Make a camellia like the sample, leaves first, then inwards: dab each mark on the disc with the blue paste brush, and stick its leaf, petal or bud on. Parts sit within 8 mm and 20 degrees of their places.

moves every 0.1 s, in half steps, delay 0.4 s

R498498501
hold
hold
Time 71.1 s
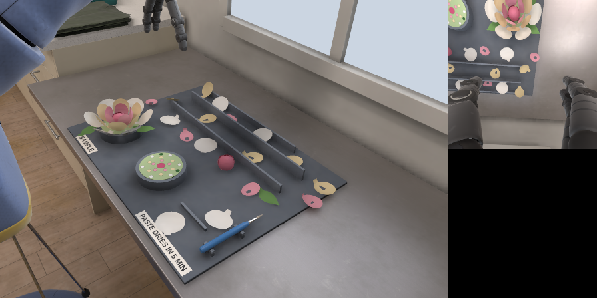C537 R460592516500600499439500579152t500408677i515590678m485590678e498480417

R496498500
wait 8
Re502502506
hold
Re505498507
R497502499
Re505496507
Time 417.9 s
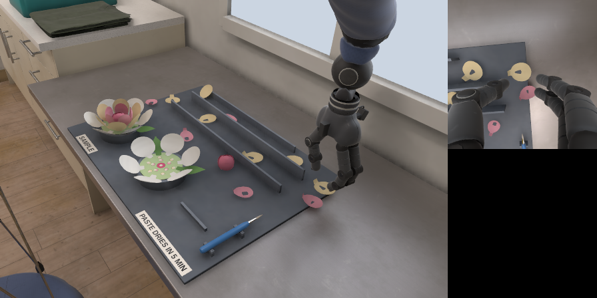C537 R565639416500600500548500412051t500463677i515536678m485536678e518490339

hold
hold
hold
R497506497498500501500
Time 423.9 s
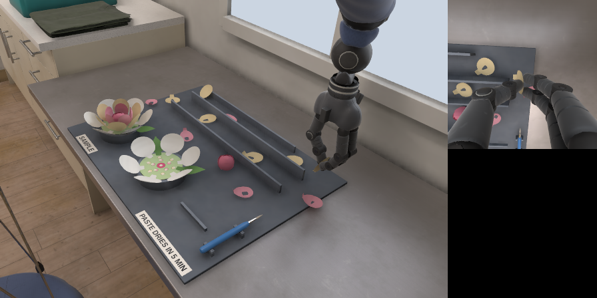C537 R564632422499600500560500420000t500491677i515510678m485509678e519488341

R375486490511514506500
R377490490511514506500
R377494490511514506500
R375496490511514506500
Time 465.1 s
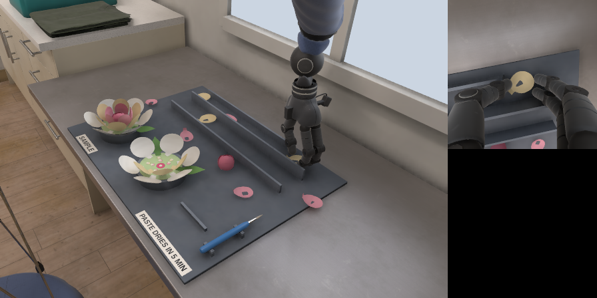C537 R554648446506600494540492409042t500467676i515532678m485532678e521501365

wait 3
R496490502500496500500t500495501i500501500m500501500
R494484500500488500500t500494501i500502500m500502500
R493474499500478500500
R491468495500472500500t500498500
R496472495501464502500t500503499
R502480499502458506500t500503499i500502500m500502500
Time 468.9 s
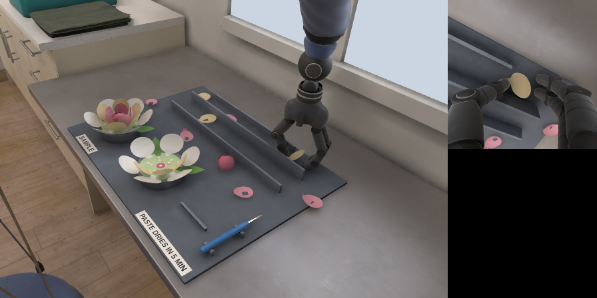C537 R554649445500600500588500452051t500463676i515536678m485536678e523494365

R492490501t500504500i500495500m500495500
R494484500t500504500i500495500m500495500
R496480500t500504500i500495500m500495500
R494480502t500504500i500495500m500495500
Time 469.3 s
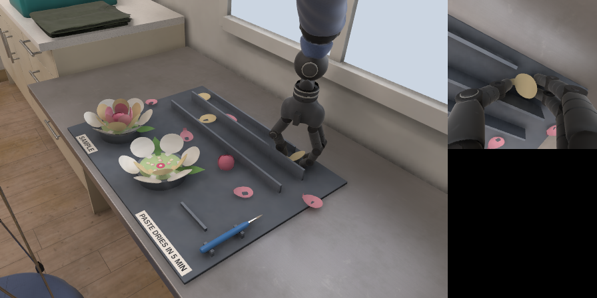C537 R552649447500600500588500452038t500469676i515530678m485529678e523494365

R494480502t500504500i500495500m500495500
R494482502t500504500i500495500m500495500
R496482502t500504500i500495500m500495500
R496484500t500504500i500495500m500495500
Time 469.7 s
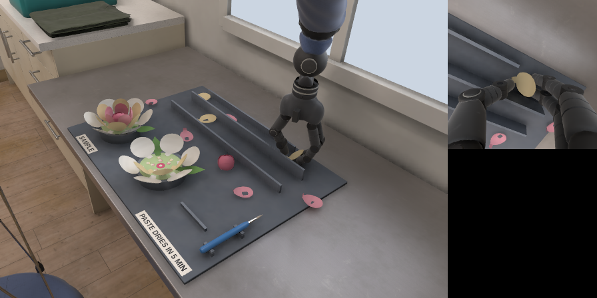C537 R551647447500600500588500452029t500473676i515525678m485524678e523493364

R496486500t500504500i500495500m500495500
R496488500t500504500i500495500m500495500
Rt500504500i500496500m500497500
Rt500504500
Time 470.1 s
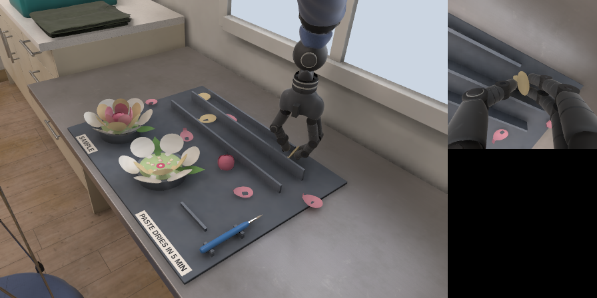C537 R551643447500600500588500452017t500479676i515519678m485518678e523492363

Rt500502499i500498499m500498499
Rt500502500i500497500m500497500
Rt500504500i500496500m500495500
Rt500503501
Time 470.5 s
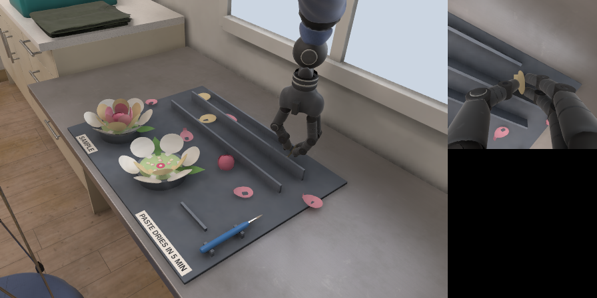C537 R550642447500600500588500452007t500483676i515513678m485513678e523491363

Rt500504500i500496500m500496500
Rt500504500
Rt500502499i500498499m500498499
hold
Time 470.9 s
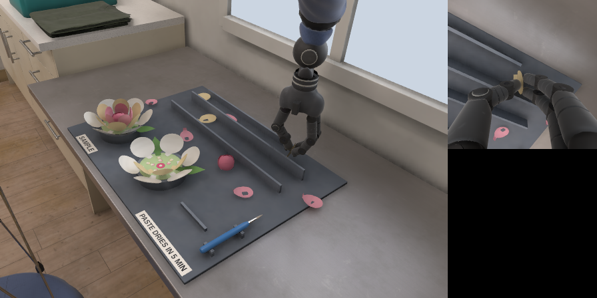C537 R550642447500600500588500452000t500487676i515510678m485509678e523491363

Rt500503499i500497499m500496499
R497494499
R497490499m500497499
R498486501
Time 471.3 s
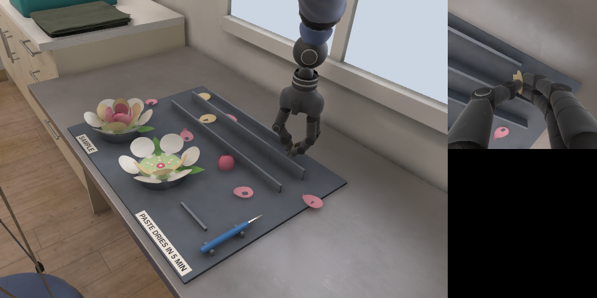C537 R550642447500600500588500452000t500489677i515509678m485508678e523491363

R498484501
R497478499
R497470499
R497464499
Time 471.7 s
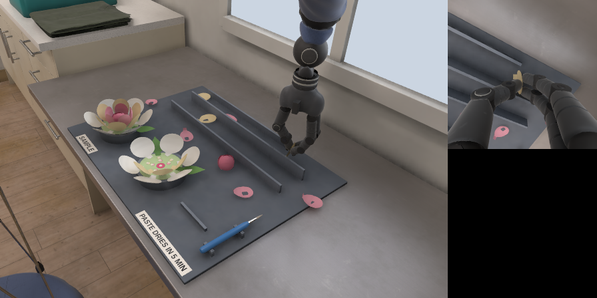C537 R550641447500600500588500452000t500489677i515508678m485507678e523491362

R496464500
R497476499
R497488499
hold
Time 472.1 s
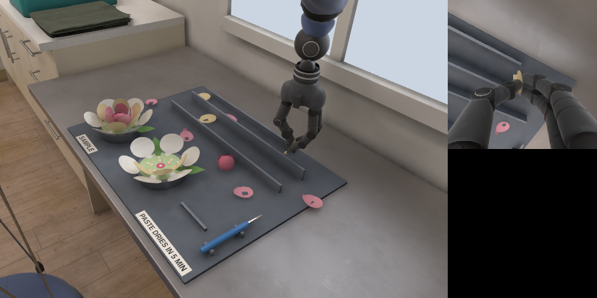C537 R551636447500600500588500452000t500489677i515508678m485507678e523489361

hold
R489484500498518501500
R480474498498536501500e501496502
R469472498496554502500e500494500
R462476496496566502500
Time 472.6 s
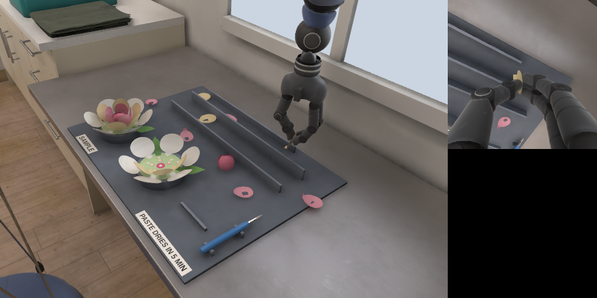C537 R550632447500600500588500452000t500489677i515508678m485507678e523488359

R458482498496572502500
R458484498494572502500
R459486500494572502500
R460488497494572502500
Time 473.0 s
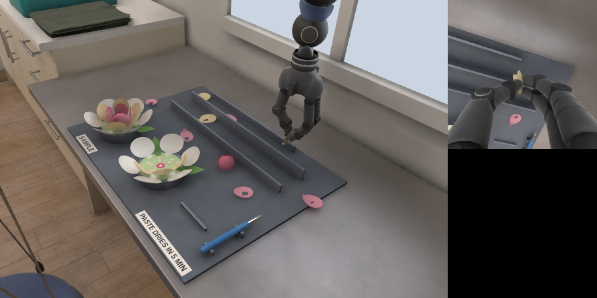C537 R547629447499600499574500433000t500489677i515508678m485507678e523486358

R459488495494572500500
R460486497494572500500e500502500
R458490498494572500500e501500502
R460490497493572499500
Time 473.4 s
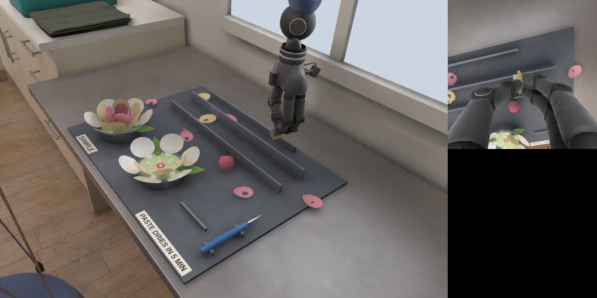C537 R539626447497600496530497405000t500489677i515508678m485507678e523487357

R461490499493572499500
R461492499493572499500
R458492498491572499500
R458492498491570499500
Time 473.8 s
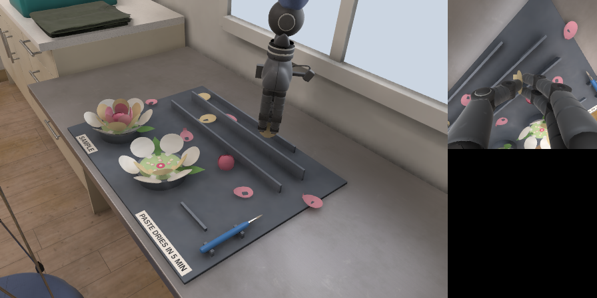C537 R532624446495600494484494401000t500489677i515508678m485507678e523488356

R460494497490570497500
R460494497490572496500e501502508
R460494497490572496500
R460494497490570496500
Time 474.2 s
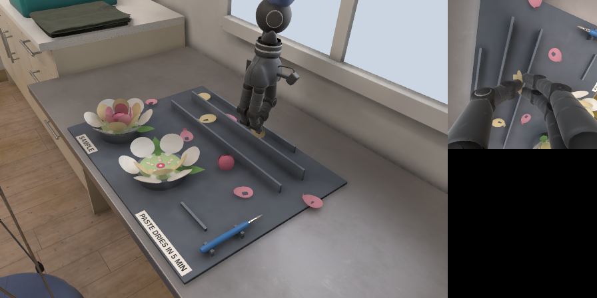C537 R523623445493599492432489428000t500489677i515508678m485507678e522489356

R458496498490570496500
R460496497490572496500
R460496497490572496500
R460496497489570494500
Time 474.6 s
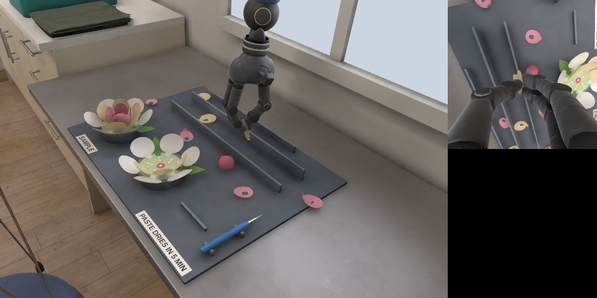C537 R515622445491599489405488472000t500489677i515508678m485507678e522490357

R460498497487570495500e501508513
R460498497487570495500e501504508
R460498497486570493500e500510511
R458498498486570493500e499512509
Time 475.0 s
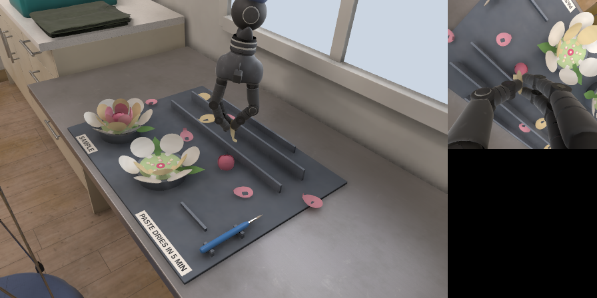C537 R507622444488598487403492525000t500489677i515508678m485507678e522492358

R458500498486570493500e500508511
R460502497486570493500e503494514
R460504497485570491500e504492516
R461504499485570491500
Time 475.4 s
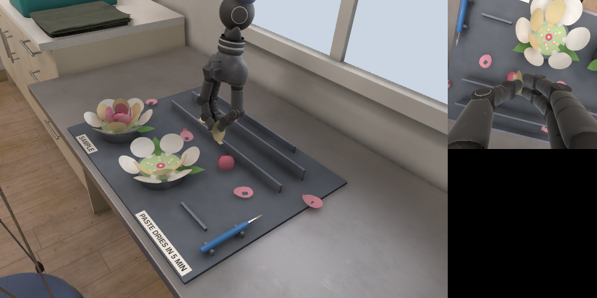C537 R499622443486598484428501569000t500489677i515508678m485507678e522494360

R460506497485570491500
R460508497485570489500e501506513
R460510497484570487500e504496524
R461512499484570487500e501506523
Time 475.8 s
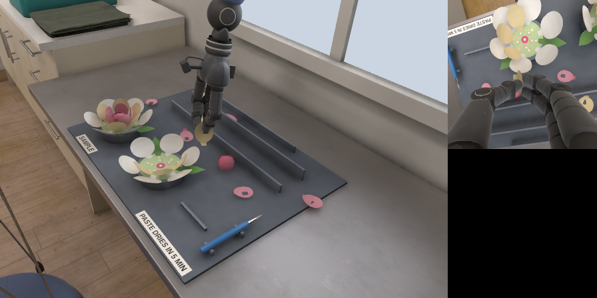C537 R491623443484597482465511593000t500489677i515508678m485507678e523494363

R462518498485564491500e498516516
R466522497488556492500
R475526497491540493500
R484528498493526494500
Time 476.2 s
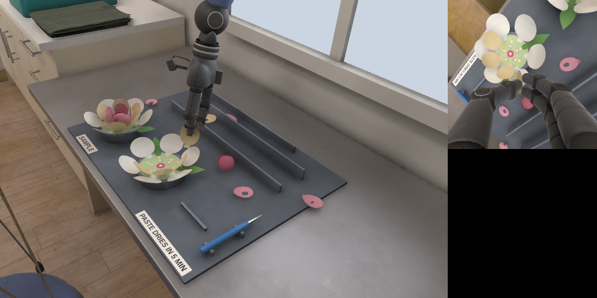C537 R483625442482596480517523596000t500489677i515508678m485507678e523495367

R491518499497514497500
R493508499
hold
hold
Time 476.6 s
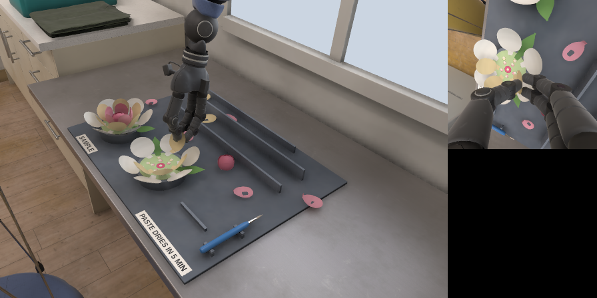C537 R476629441480596478558529576000t500489677i515508678m485507678e522499370

R498496501500500500500
hold
hold
hold
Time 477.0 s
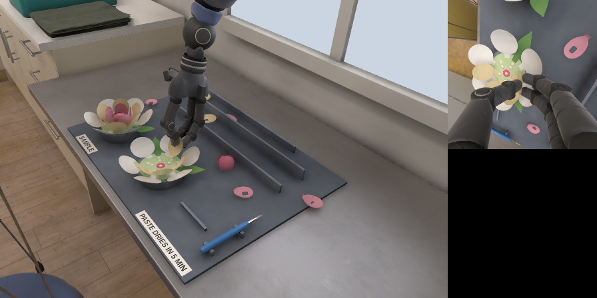C537 R475633441480595477565530570000t500489677i515508678m485507678e522500371

R498504501501500502500t500504498m500499500
R501512502502498504500
R501512502
R500508500503500501500t500503499m500498499
R497504499
